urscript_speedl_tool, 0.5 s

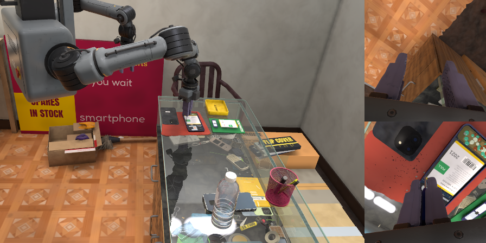R 86 696 1293, 0 100 0, 55 0 83, 9. L -235 662 1649, 0 100 0, 83 0 56, 50. Base. Camera 1723, 5 50 87, 100 -9 0

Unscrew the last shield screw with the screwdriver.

speedl(in_tool([0.001, 0.007, -0.006, 0.00, 0.00, 0.38]), a=5) # right
rq_move(255) # right
speedl(in_tool([0.000, 0.000, 0.000, 0.00, 0.00, 0.00]), a=5) # left
rq_move(119) # left
set_base([0.000, 0.000, 0.000])
